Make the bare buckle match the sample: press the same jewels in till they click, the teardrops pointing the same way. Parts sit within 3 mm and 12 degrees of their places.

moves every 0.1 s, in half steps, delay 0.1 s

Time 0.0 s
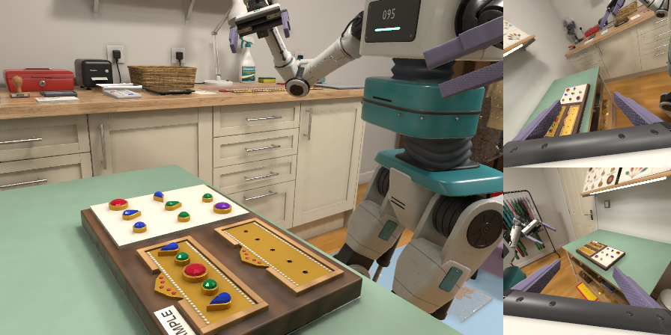C517 R504494501501539408405530512128e541525593 L567507394420545539556535575128e664532397

hold
B505500500
B518500500
B534500500
B546500499
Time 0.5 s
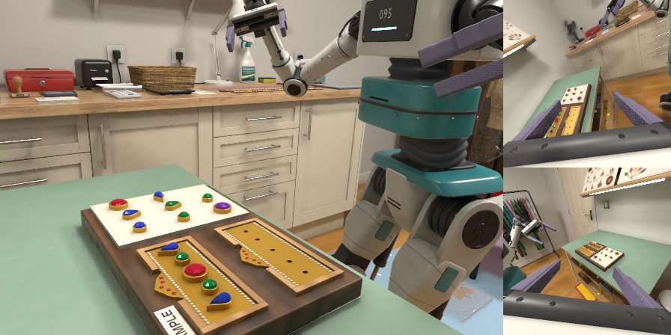C517 R500493500500538408405530512128e538525593 L563507393419544539556535575128e661532396

B548500499
B541500500
B527500500
B511500500
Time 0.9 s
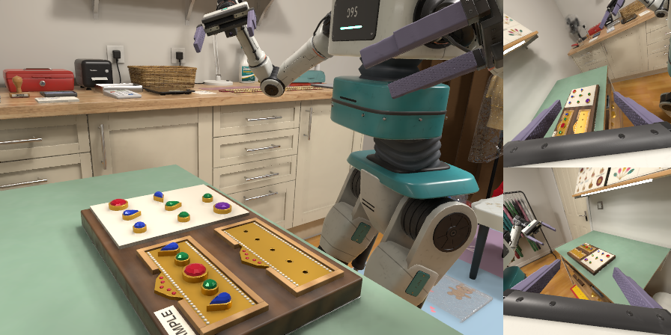C517 R480494495501539408405530512128e520525588 L543507388420545539556535575128e642532391

hold
hold
hold
hold
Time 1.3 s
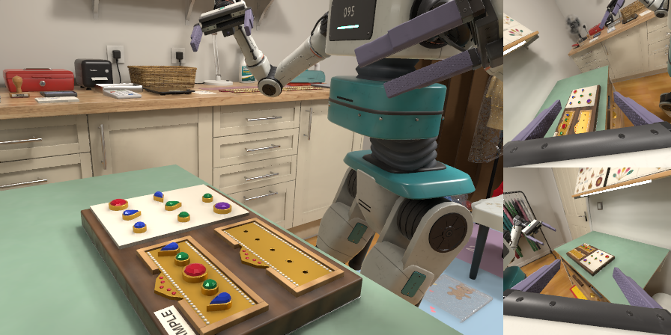C517 R479494495501539408405530512128e517525587 L543507388420545539556535575128e639531391

hold
L497502501500500500460
L479512505500500500460
L456524513498500499460
L430540520
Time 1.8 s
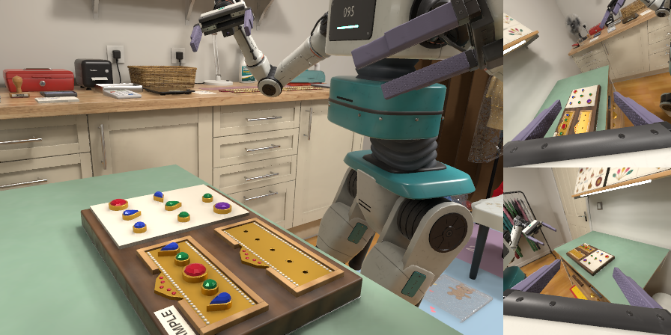C517 R479494495501539408405530512128e517525587 L540508388420545539556535575128e639532390

L409550525496502500460
L402554526494502498460
L399554527493500495460
L399554527491500490474
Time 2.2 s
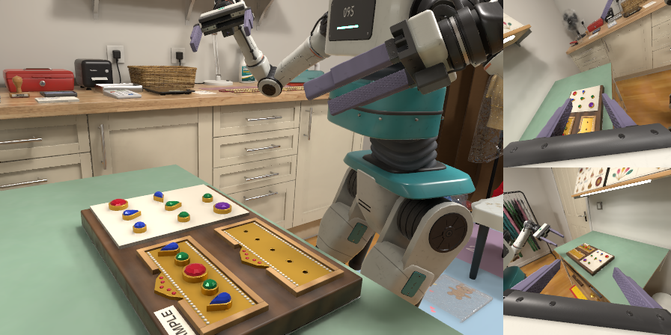C517 R479494495501539408405530512128e517525587 L522518393421546540558536573062e634531384

L404552527491500486500
L418544522489500485500
L435536518489500485500e429426419
L442532516489500485500
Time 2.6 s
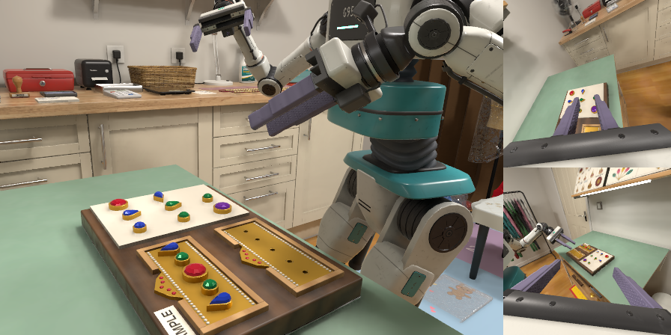C517 R479494495500539408405530512128e517525587 L502529399426556537562535570036e620521364

L449528515491500486500
L461522506492500486500
L470518501492498486500
L471518504492500486500
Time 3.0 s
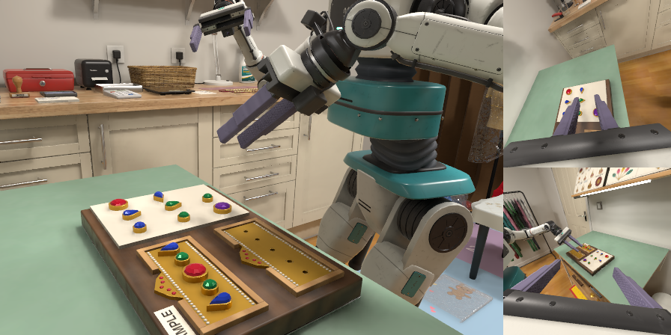C517 R479494495500539408405530512128e517525587 L491535402434567533567533567036e604504351

L469518507492500486500
L469518509492500486500
L466520510491500484500
L452528513485502473500
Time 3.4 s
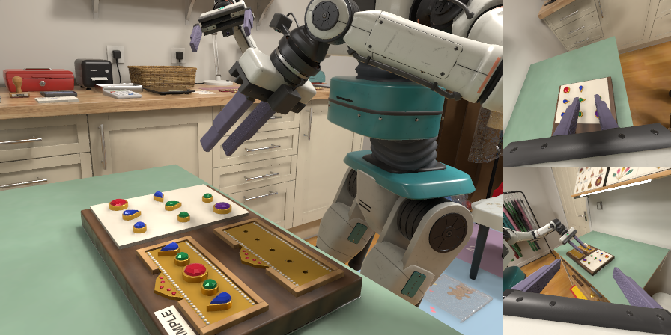C517 R479494495501539408405530512128e517525587 L484539403441575529570529565036e589512353

L440536517480502464500
L435538518477502459500
L440538517475502454500
L442538516473502453500
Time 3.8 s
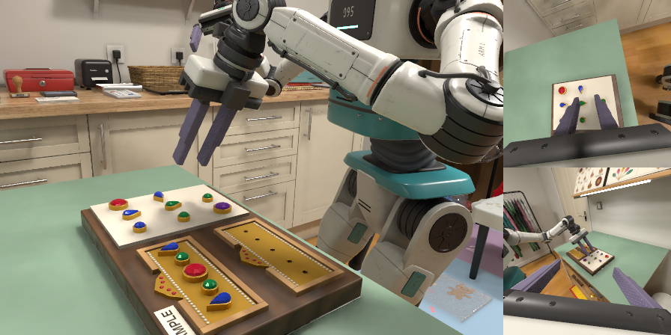C517 R479494495500539408405530512128e517525587 L472547406463591519577519561036e559516363

L449534515474502456500
L459528512478500463500
L474520505485500477500
L489518500495500492500
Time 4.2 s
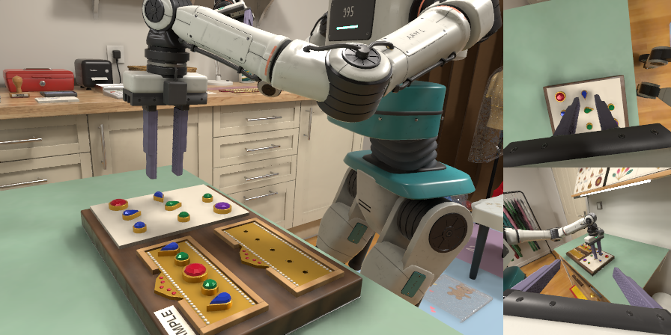C517 R479494495500539408405530512128e517525587 L461554410496600502581502558036e531508382

L497514497
hold
hold
hold
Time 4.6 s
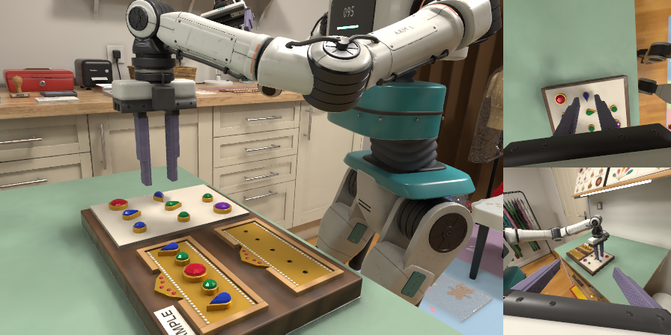C517 R479494495501539408405530512128e517525587 L460557410500600500582500558036e528506385

hold
L497516503
L494530504500498500500
L494534504
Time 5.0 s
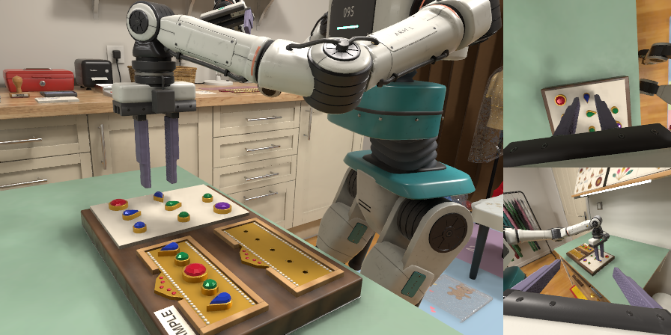C517 R479494495501539408405530512128e517525587 L459559410500600500581500558036e529507385

L497528501
L500518500
L501508498
hold
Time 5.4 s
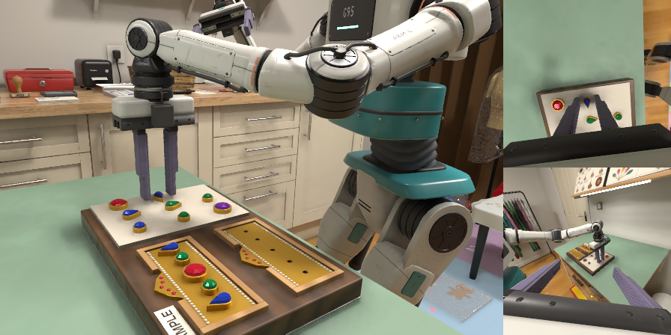C517 R479494495501539408405530512128e517525587 L459564410500600500581500559036e529509387

hold
L500500500500500500464
hold
hold
hold
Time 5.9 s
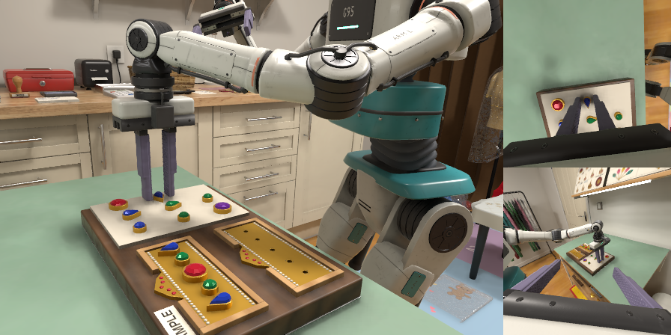C517 R479494495501539408405530512128e517525587 L459564410500600500581500559020e529509386

hold
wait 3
L500492500
L503482499500502500500
L513470490500516500500
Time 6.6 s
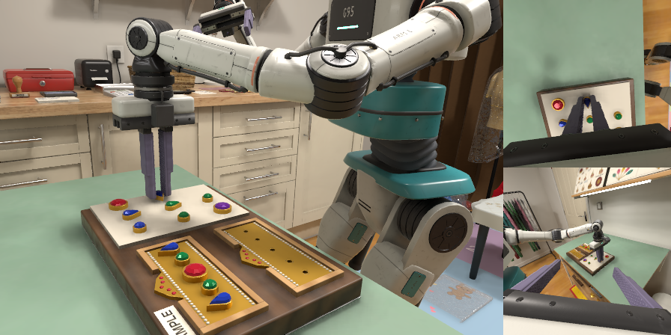C517 R479494495501539408405530512128e517525587 L459563410500600500581500558017e529509386

L528464479500532500500
L551466464500556500500e536474435
L568472451501574498500e554462416
L576482444501582496500e563466420
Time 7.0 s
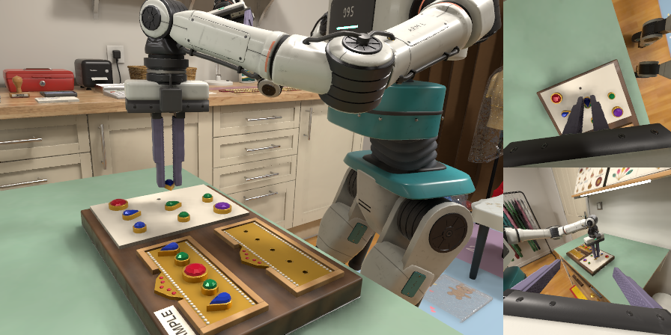C517 R479494495501538408405530512128e517525587 L467556404499600499595501530017e533506378

L577492444501586496500
L577498446501586498500
L577502446501584498500
L575504445501584498500
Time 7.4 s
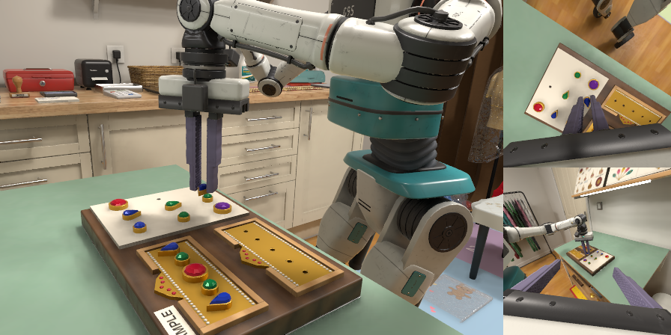C517 R479494495501538408405530512128e517525587 L484554393499600500594501467017e549501362

L572504447501582498500
L557506458499566497500
L541506471499546497500
L520510486501524498500
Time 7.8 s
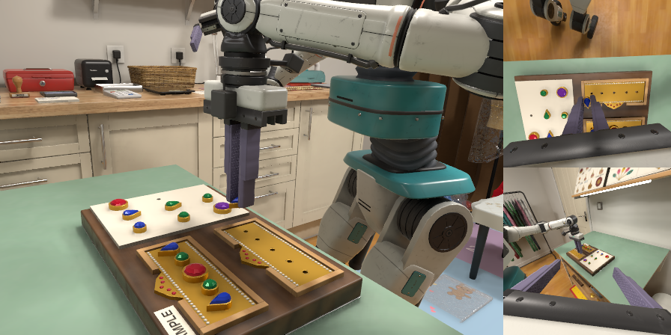C517 R479494495501538408405530512128e517525587 L498555382499600500564500423017e565498353

L506512496
L500510500
hold
hold
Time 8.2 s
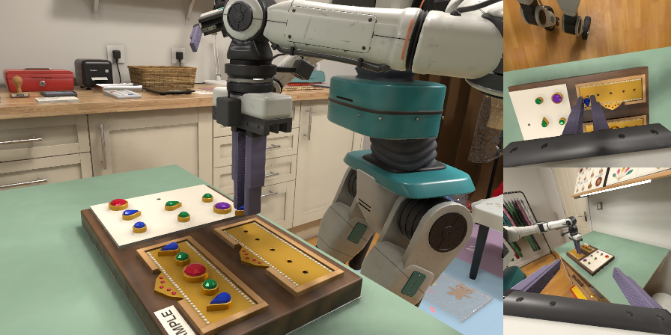C517 R479494495501539408405530512128e517525587 L499557381500600501558500419017e568498352

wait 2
L499512497
L500524496
L501528498
L501522498
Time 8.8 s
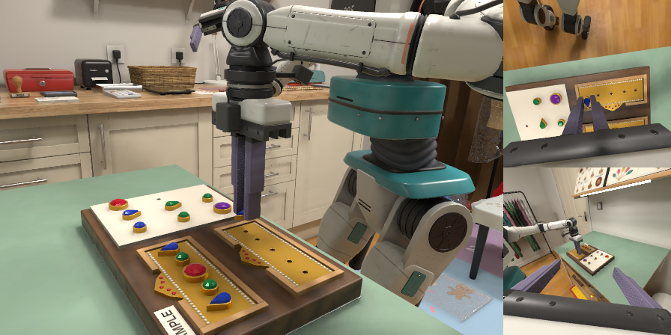C517 R479494495501539408405530512128e517525587 L499560381500600501559500419017e568498352

L500518500
L500518500
L500520500
L500518500
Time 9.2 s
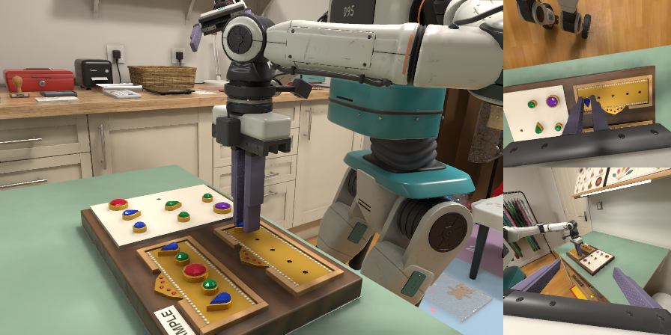C517 R479494495501539408405530512128e517525587 L499564381500600500559500419017e569500352

L500520500
hold
L500512500
L500502500
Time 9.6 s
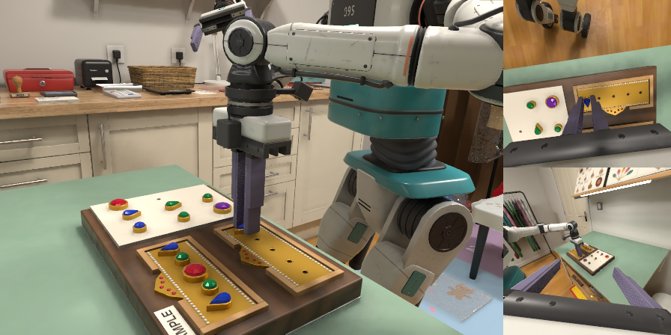C517 R479494495501538408405530512128e517525587 L499564381500600500559500419017e569500352

L500496500
L500490500500500500500
L500490500
hold
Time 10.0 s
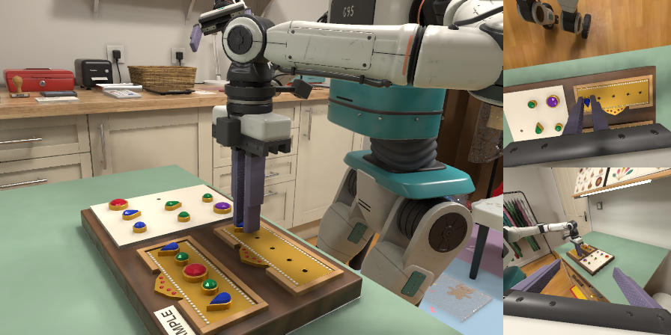C517 R479494495501539408405530512128e517525587 L499563381500600500559500419017e569500352

hold
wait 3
L500504500
L500508500498500499510
L500508500498500499508
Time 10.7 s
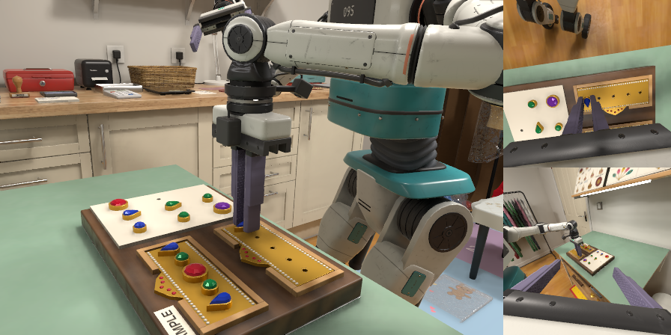C517 R479494495501539408405530512128e517525587 L499564381500600500559500419017e569500352

L500502500500500500500
hold
hold
hold
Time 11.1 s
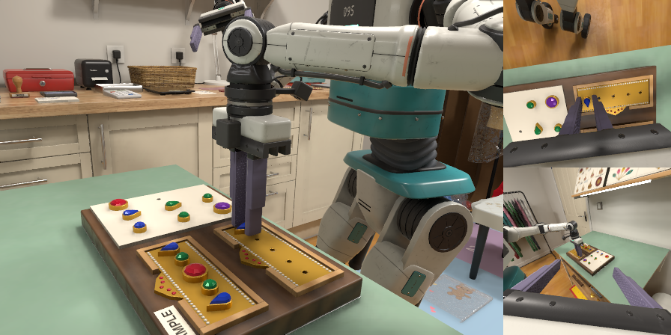C517 R479494495501539408405530512128e517525587 L499564381500600500559500419025e569500352

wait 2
L500486500
L497472501500500500511
L482464502
L461464506
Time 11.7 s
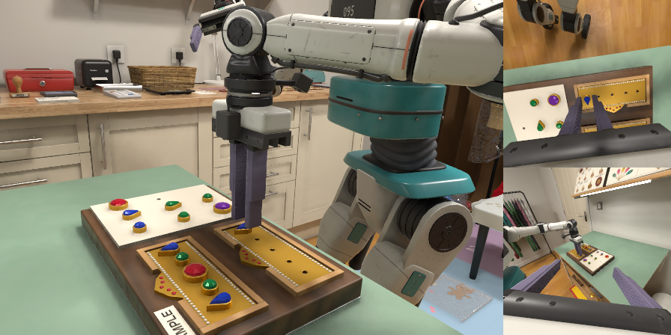C517 R479494495501539408405530512128e517525587 L499560381500600500559500419025e568499352

L428468513
L401474517
L390484519
L385494520
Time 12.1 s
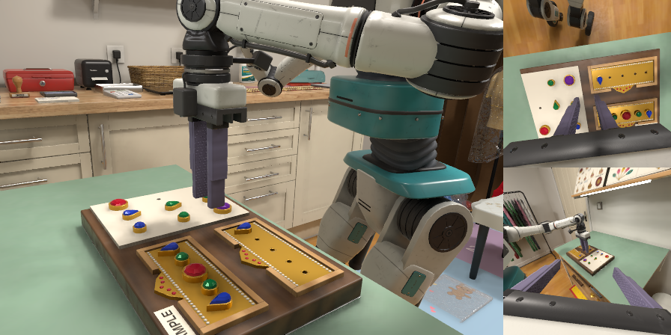C517 R479494495501539408405530512128e517525587 L481554384500600501559500419036e554498358

L385502520
L388506519
L411506515
L439506508
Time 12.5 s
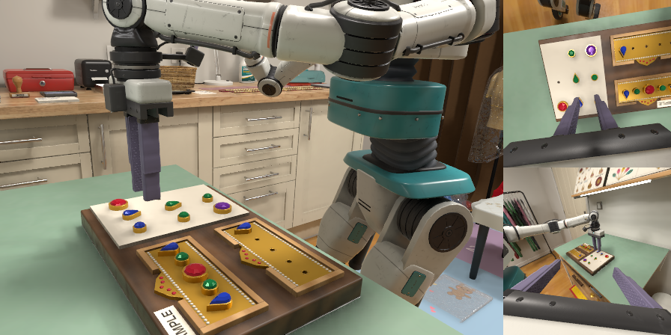C517 R479494495500539408405530512128e517525587 L458554388501600501559500419036e533495375

L467510502
L487514499
hold
L501504498
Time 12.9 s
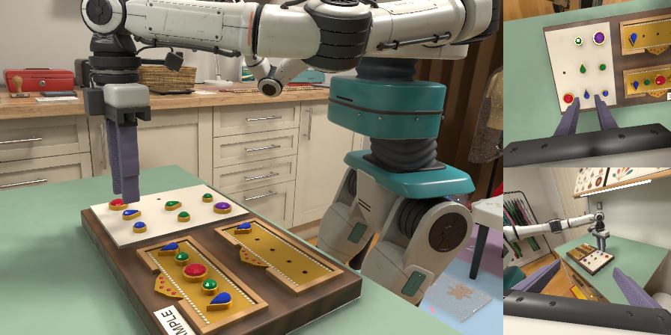C517 R479494495501539408405530512128e517525587 L452556389501600500559500419036e526493383

hold
hold
hold
L499516502
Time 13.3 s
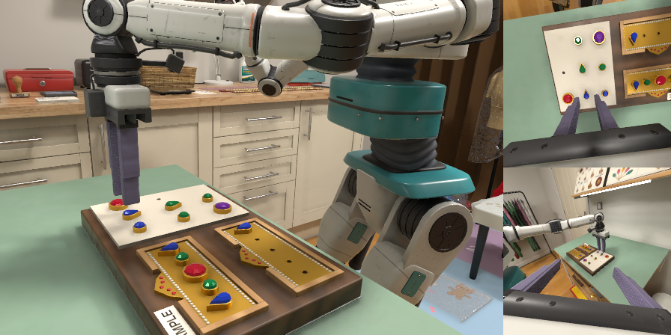C517 R479494495501539408405530512128e517525587 L452557389500600500559500419036e526494383

L501532503
L501536503
L500528500
L500516500
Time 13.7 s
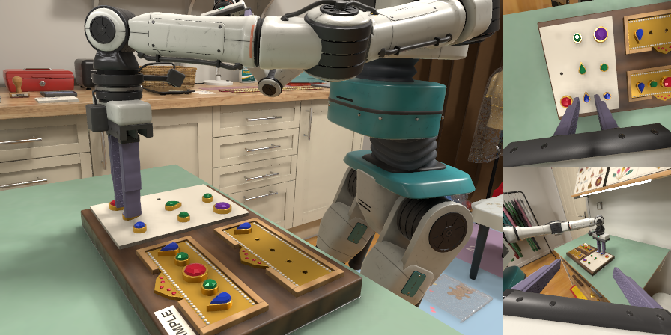C517 R479494495501539408405530512128e517525587 L452563389500600500559500419036e527496383

L500508500
L500504500
hold
L500500500500500500464
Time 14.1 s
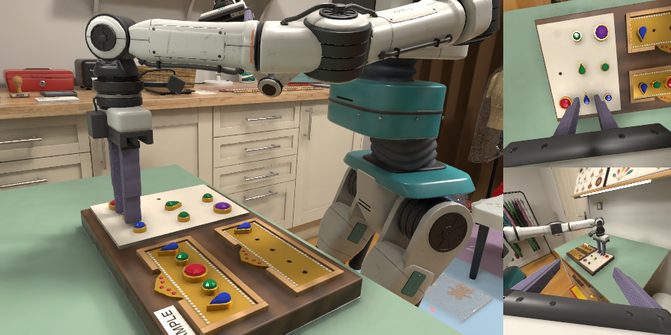C517 R479494495501539408405530512128e517525587 L452564389500600500559500419036e527497383

hold
hold
hold
hold
hold
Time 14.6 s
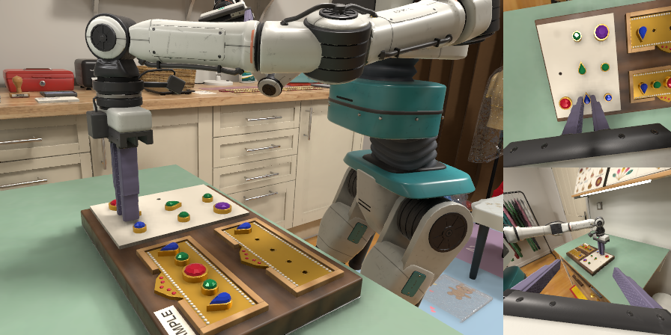C517 R479494495501539408405530512128e517525587 L452564389500600500559500419017e527497383

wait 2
L500492500
L503482499500498500500
L513474494500482500500
L527472487500464500500
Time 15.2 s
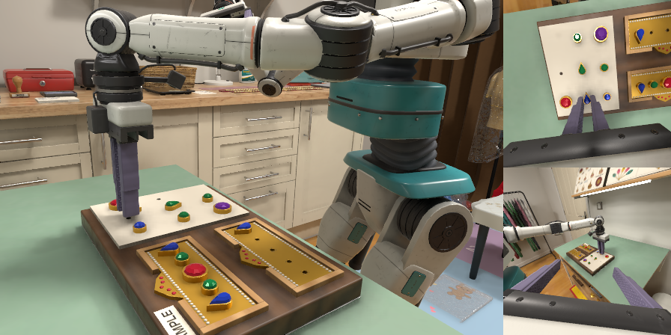C517 R479494495501539408405530512128e517525587 L452562389500600500560500420017e527497383

L544474476500442500500
L555478470501426498500
L562482468501418498500
L562486468501416498500
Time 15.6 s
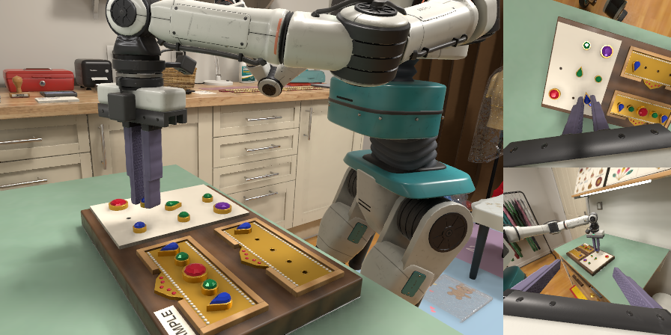C517 R479494495501538408405530512128e517525587 L462556383500600500590500456017e535497373

L562492468503416499500
L560494467503418499500
L560496467501418498500e554514465
L561496470501416498500
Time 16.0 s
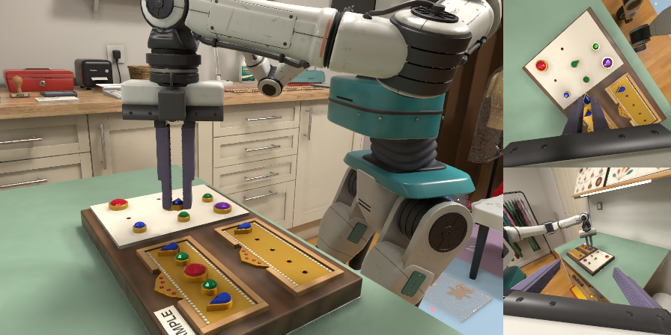C517 R479494495501538408405530512128e517525587 L476554376500600500598500518017e547499363

L562498468501416498500
L560500467500416500500
L560500467500416500500
L559500469501418498500
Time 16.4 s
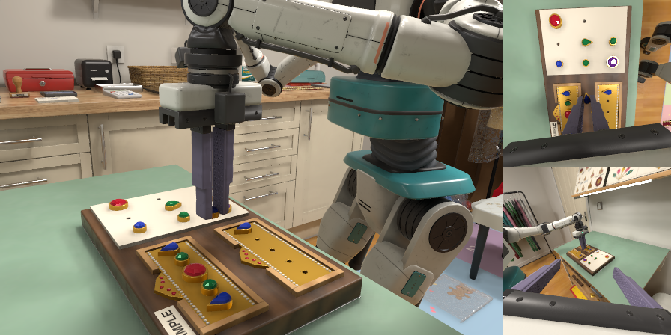C517 R479494495501538408405530512128e517525587 L489554369499600500569501573017e560501356

L562502468501418498500
L562504468501416498500
L562502468501416498500
L560504467501416498500
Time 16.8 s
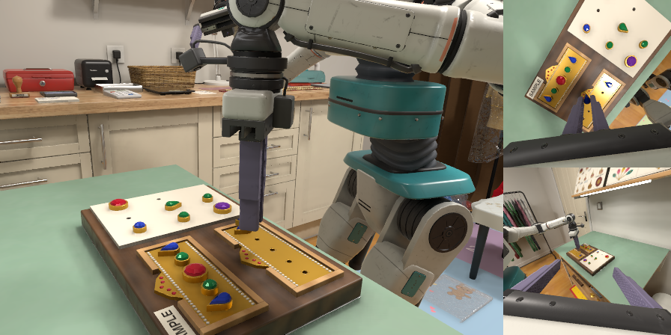C517 R479494495501538408405530512128e517525587 L503554363500600500512500599017e574499351

L560504467500418500500
L559504469500420500500
L548504476500436500500
L532504484501456498500
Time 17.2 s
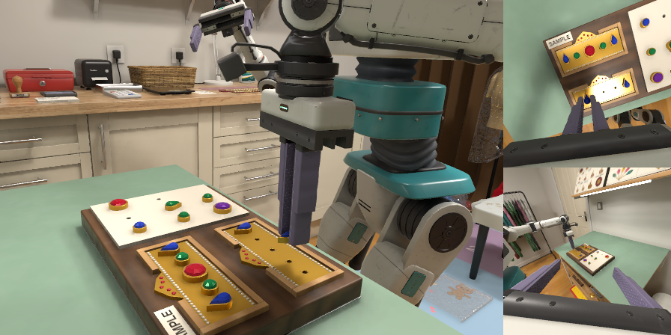C517 R479494495501538408405530512128e517525587 L516555356499600500454500589017e589494348

L514508491501478498500
L503512497
L500510500
hold
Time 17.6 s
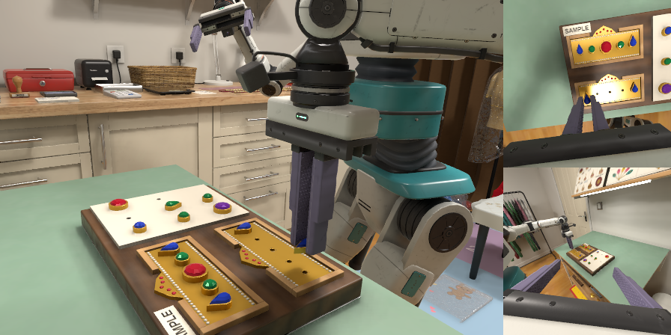C517 R479494495501539408405530512128e517525587 L518557354500600500442500581017e593491347

hold
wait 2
L501512498500506500500
L500524496500512500500
L499526497500510500500
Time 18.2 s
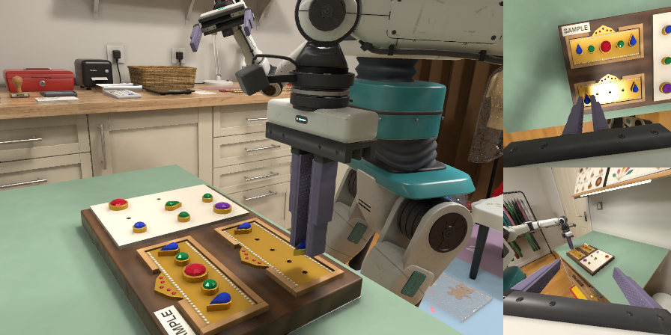C517 R479494495501539408405530512128e517525587 L518558354500600500443500582017e593492347

L498520499
L500518500
L500518500
L500518500
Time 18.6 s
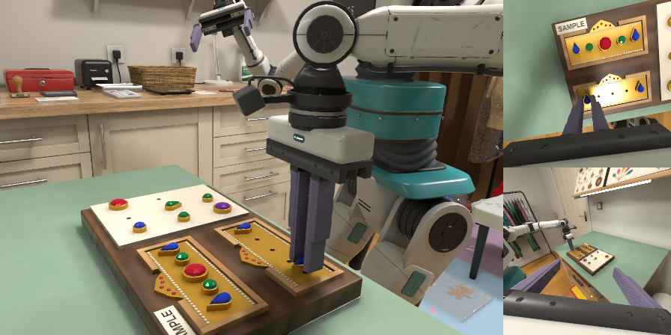C517 R479494495501539408405530512128e517525587 L518563354500600500447500585017e593493348

L500516500
L500518500
hold
L500510500
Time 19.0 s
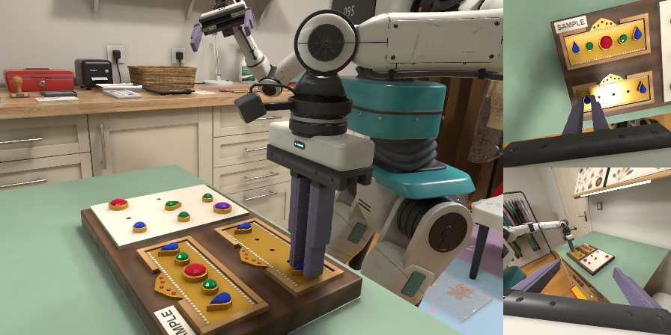C517 R479494495501538408405530512128e517525587 L518565354500600500447500585017e593493348

L500500500
L500494500
L500488500
hold
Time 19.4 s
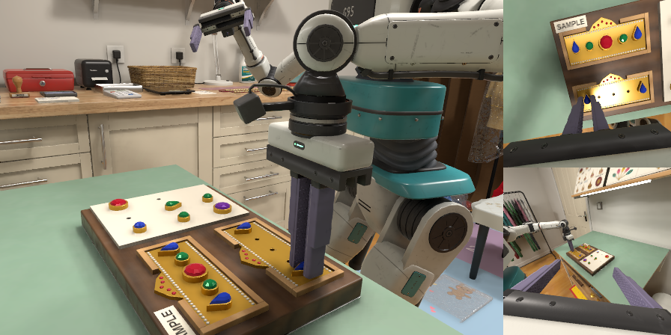C517 R479494495501539408405530512128e517525587 L518564354500600500447500585017e593493348

hold
L498498499
hold
hold
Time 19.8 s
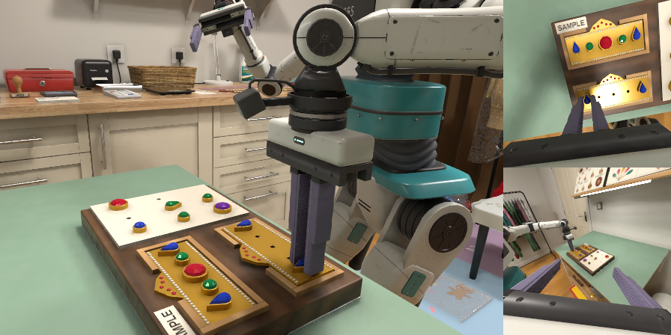C517 R479494495501539408405530512128e517525587 L518563354500600500447500585017e593493348

L500504500
L500508500499500502510
L500506500500500500508
hold
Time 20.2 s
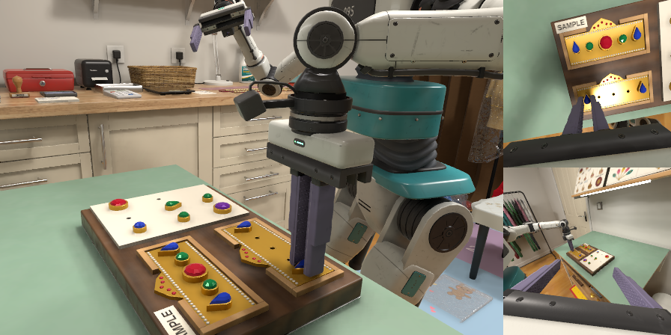C517 R479494495501539408405530512128e517525587 L518564354500600500447500585017e593493348

hold
hold
hold
hold
hold
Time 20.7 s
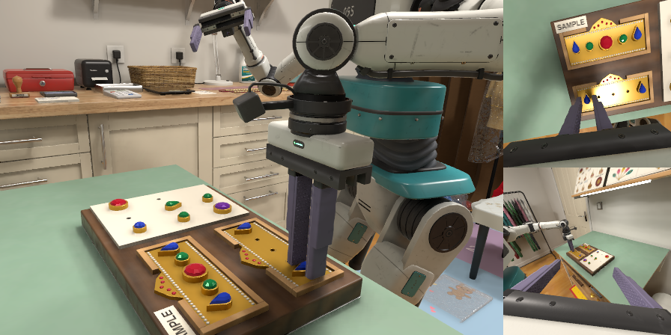C517 R479494495501539408405530512128e517525587 L518564354500600500447500585025e593493348

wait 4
L502486501
L499472502499502502512
L482464512495508509500
L463464529490518520500
